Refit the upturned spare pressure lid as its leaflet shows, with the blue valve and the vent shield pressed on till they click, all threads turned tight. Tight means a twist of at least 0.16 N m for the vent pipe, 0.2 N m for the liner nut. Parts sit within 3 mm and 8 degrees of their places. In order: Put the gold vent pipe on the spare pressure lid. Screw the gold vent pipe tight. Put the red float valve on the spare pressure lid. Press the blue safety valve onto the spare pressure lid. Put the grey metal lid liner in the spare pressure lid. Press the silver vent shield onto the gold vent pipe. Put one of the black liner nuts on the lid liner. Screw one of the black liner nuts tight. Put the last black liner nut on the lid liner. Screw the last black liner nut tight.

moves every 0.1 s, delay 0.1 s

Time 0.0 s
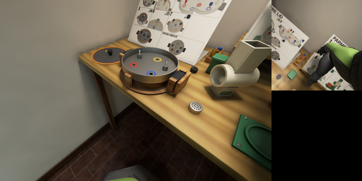C546 R591493335500600500555500583096t515488623i521606624m504606625r487607622e566500269 E534545

hold
R500499500
R500495500e500495500
R500490500e501491501
R500486500e501487501
R500482500e500482500
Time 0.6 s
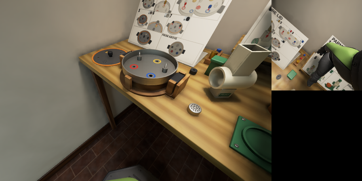C546 R591493335500600500555500583096t515488623i521606624m504606625r487607622e566500269 E534546

R500478500e498476498
R500474500e495470494
R500472500e495468492
R500473501e497472495
R500474501e498475498
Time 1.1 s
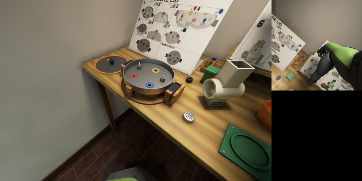C546 R592492335501600500556500583096t515488623i521606624m504606625r487607622e565499267 E534545

R500475501e499475498
R500475501e499476499
R500476501e500477500
R500477501e500478500
R500476501e500477500
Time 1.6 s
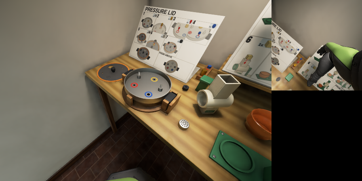C546 R591491335501600500556499583096t515488623i521606624m504606625r487607622e564498267 E534545

R500476501e500477500
R500476501e500477500
R500476501e500477500
R500476501e500477500
R500475500e499476499
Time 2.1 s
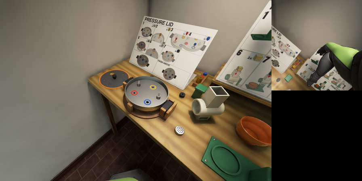C546 R591492335501600500556499583096t515488623i521606624m504606625r487607622e564498267 E534545

R500476500e500477499
R500476501e500477499
R501476501e500477499
R500476501e500478500
R500475500e500477499
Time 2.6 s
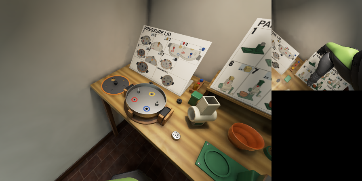C546 R591492335501600500556499583096t515488623i521606624m504606625r487607622e564498267 E534545

R500476501e499476499
R500476501e500477500
R500479501e503482503
R500483501e506490509
R501488500e505493507
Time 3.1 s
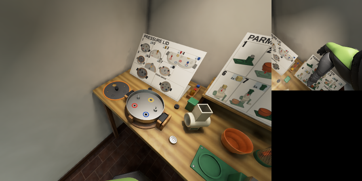C546 R591492335500600500555500583096t515488623i521606624m504606625r487607622e565499268 E534545

R501493500e502495502
Re500497499
R499499499
hold
hold
hold
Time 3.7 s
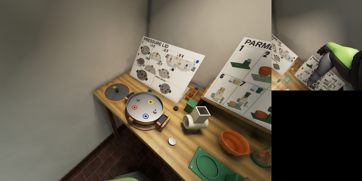C546 R592493335500600500555500583096t515488623i521606624m504606625r487607622e566500269 E534545

R500497500e500497500
R500492500e500493500
R500487500e500488500
R499483500e500484500
R500480500e499479499
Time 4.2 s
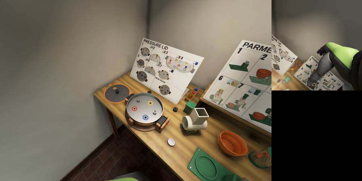C546 R592493335500600500555500583096t515488623i521606624m504606625r487607622e566501269 E534546

R500476500e496472495
R500472500e494467492
R499470500e495468493
R499474500e498475498
R500476501e500477499
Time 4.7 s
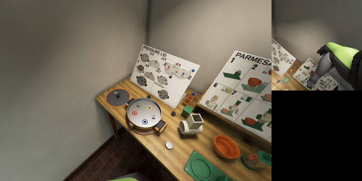C546 R591491335501600500556499583096t515488623i521606624m504606625r487607622e564498267 E534545

R501477502e500478500
R501475501e499475498
R500475500e499476499
R500475500e500476499
R500476501e500477500
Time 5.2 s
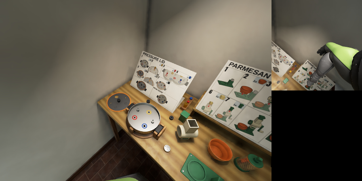C546 R591491335501600500556499583096t515488623i521606624m504606625r487607622e564498267 E534545

R501476501e500477500
R500476501e500477500
R500476501e500477500
R500476501e500478500
R500475501e499476499
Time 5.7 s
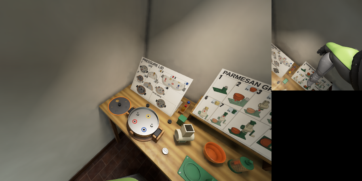C546 R591491335501600500556499583096t515488623i521606624m504606625r487607622e564498267 E534545

R500476501e500477500
R500476500e500477500
R500477501e500478500
R500476501e500477500
R500476501e500477499
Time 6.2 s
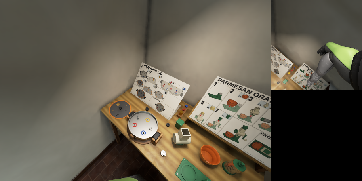C546 R591492335501600500556499583096t515488623i521606624m504606625r487607622e564498267 E534545

R500475500e500476499
R500477500e501479501
R500481500e505486507
R500486501e505492508
R501500502500500500500
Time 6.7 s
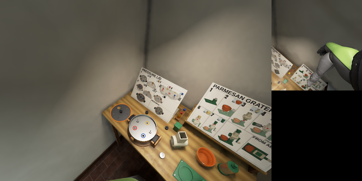C546 R591492336500600500555500583096t515488623i521606624m504606625r487607622e565498269 E534545

hold
hold
hold
hold
hold
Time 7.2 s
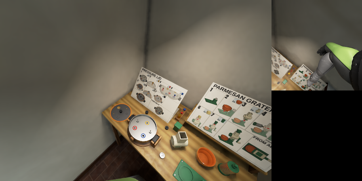C546 R592492336501600500555500583096t515488623i521606624m504606625r487607622e565497268 E534545

E491487
E474461
E451427
E430395
E415373
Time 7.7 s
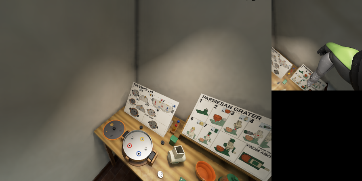C536 R578496344501600500545500589096t515488623i521606624m504606625r487607622e559501273 E527535

E411366
E417375
E433399
E456435
hold
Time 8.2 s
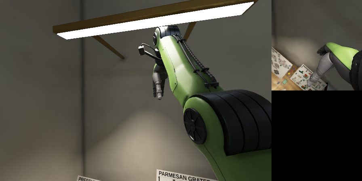C499 R523511365500600500503500600096t515488623i521606624m504606625r487607622e535516293 E503499

hold
hold
hold
hold
hold
R506505509502498501500t500502501i500498501m500498500r500498500
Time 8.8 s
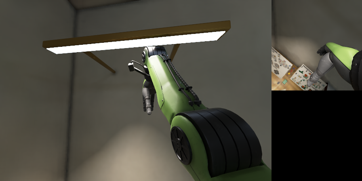C495 R515512366500600500498500600096t515488623i521606624m504606625r487607622e532518295 E500494

R512510518504497501500t500510501i500490501m500489500r500489500
R518518524506496501500t500511501i500489501m500488500r500488500
R520521525508496501500t500513500i500488500m500488500r500489500
R523526523511497501500t500512500i500489500m500488500r500488500
R525529519513498500500t500512500i500489500m500488500r500488500
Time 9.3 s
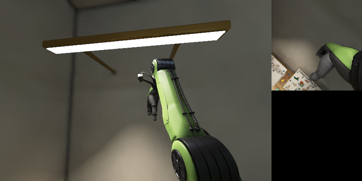C495 R523520377499599512493488599074t515503624i521591626m504592625r488592622e536533307 E500494

R528535513514500500500t500514500i500489500m500488500r500488500
R529539507514503501500t500511500i500489500m500489500r500489500
R531542501512505502500i500496500m500498500r500495500
R530543496510506501500t500498500i500499500m500499500
R529543491507507501500t500502500i500496500m500498500r500498500
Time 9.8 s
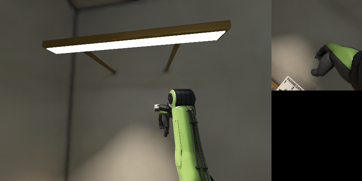C495 R538540383498594535497465593044t515518624i521577626m504578625r488576622e543568320 E500494

R528543488505508502500t501520496i500486498m500492499
R528542486504509502500t500501500i500498500m500499500
R528543486503509502500t500496500m500500501
R528542485502510502500m500501500
R527542483500510503500
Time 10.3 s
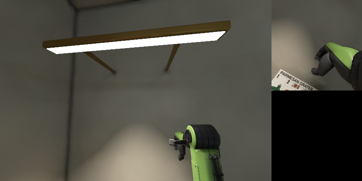C495 R553563377501590544512456589038t515521624i521573626m504574626r488575622e553598318 E500494

R526542481499510503500
R526542481499511502500
R526541481499511502500
R526541480499511502500t500500501
R518529486499508501500
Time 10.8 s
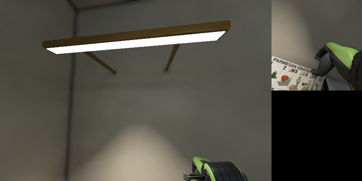C495 R567585367505590543531457585039t515520624i521574626m504574625r488575622e566619306 E500494

R508512494
hold
R498500500499500500500
R499500500
hold
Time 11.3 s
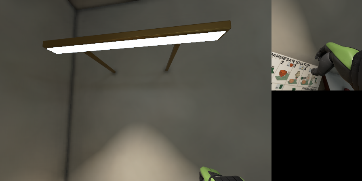C495 R570590364506590542536459584039t515520625i521574626m504574625r488574622e571625301 E500494

E494511
E479535
E458568
E437601
E421627
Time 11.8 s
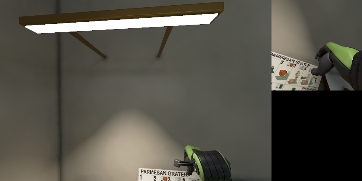C504 R556587369502591542527459587039t515520625i521574626m504574625r488574622e563622306 E494504

E413641
E413642
E421628
E436603
E458567
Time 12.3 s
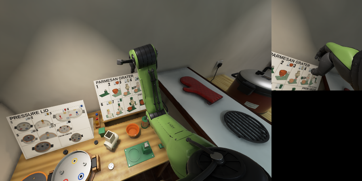C545 R493571378484591539488459590039t515520625i521574626m504574625r488574622e525605323 E469544

hold
hold
hold
hold
hold
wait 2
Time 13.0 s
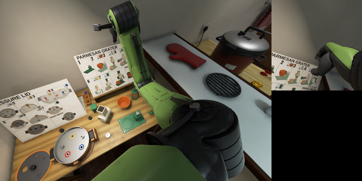C555 R477567377480591538479459589039t515520625i521574626m504574625r488574622e515602327 E463554

B500500504
B500500512
B500500525
R498500500 B500500537
B500500548
B500500557
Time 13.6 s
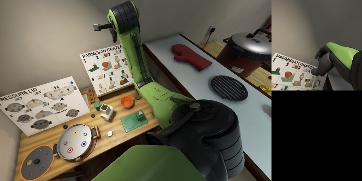C555 R476567377480591537479459589039t515520625i521574626m504574625r488574622e515602327 E463554

B500500565
R499499499 B500500572
B500500577
B500500579
B500500580
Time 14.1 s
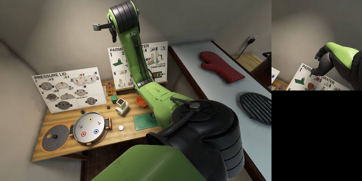C555 R476567377480591537479459589039t515520625i521574626m504574625r488574622e515602327 E463554

B500500580
B500500577
B500500573
B500500567
B500500560
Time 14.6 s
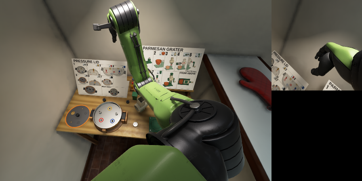C555 R476567377480591537479459589039t515520625i521574626m504574625r488574622e515602327 E463554

B500500551
R501500500 B500500541
B500500529
B500500517
R502500500
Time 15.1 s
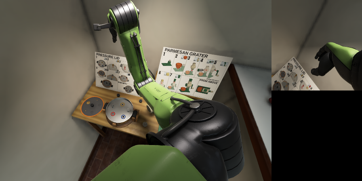C555 R477567378480591537479459589039t515520625i521574626m504574625r488574622e515602327 E463554

hold
hold
hold
hold
hold
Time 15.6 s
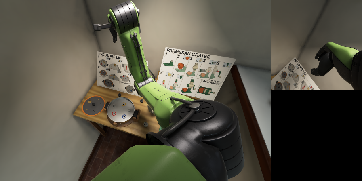C555 R477567378480591538479459589039t515520625i521574626m504574625r488574622e515602327 E463554

Rt500498500i500503500m500501500
Rt500490501i501512502m500507502r500492496
Rt500479501i502521501m501518502r501473482
Rt500474498i502522499m502526500r502467462
Rt500479497i502519497m502524498r502477456
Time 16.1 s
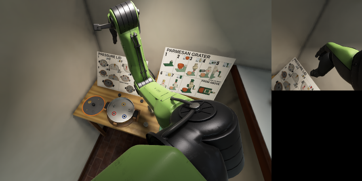C555 R477567378480591538479459589061t515509626i522587627m504582627r488561615e515602327 E463554

Rr501494468
Rr501499486
Rr501500495
Rt500501500i500499500m500498500r500501497
R510513499499503500500t500510501i500490501m500489500
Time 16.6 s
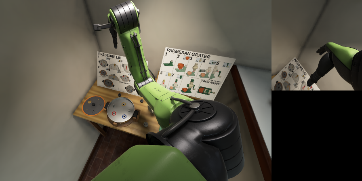C555 R477567378480591538479459589096t515488623i524606624m506606625r490539569e515602327 E463554

R523530497498508501500t500514501i500487501m500487500
R532541496498511501500t500515500i500487500m500487500
R534543496498511501500t500513500i500488500m500488500
R534544495498511500500t500514500i500488500m500488500
R532543495498510500500t500514500i500488500m500488500
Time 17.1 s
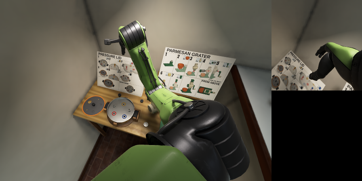C555 R488582376484591538492461592068t515506624i524588625m506589625r490540566e532612322 E463554

R532543495498510500500t500505500i500494500m500489500
R533543495498509500500t500503500i500495500m500495500
R533543495499508500500t500502500i500496500m500497500
R533543495498508500500t500499500i500499500m501500500
R532543496497507499500t501512498i499494499m500493498r500500498
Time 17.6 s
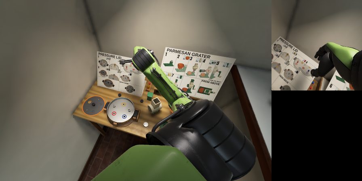C555 R506605374490592537508463593043t515517624i524575625m506575625r490540566e562617310 E463554

R531544497497506499500t500501500i500499500m500499500r500500499
R530545499496506498500
R529546501494506498500t499496501m500503501r500500501
R525547505492506497500
R521548509491505496500
